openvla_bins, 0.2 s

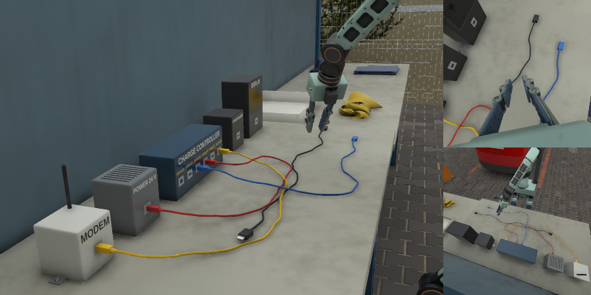R 288 -70 1449, -5 68 74, 99 -9 15, 29. Base. Camera 1345, -4 -95 -31

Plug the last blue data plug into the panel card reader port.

160 122 150 129 156 137 53 128 128 128
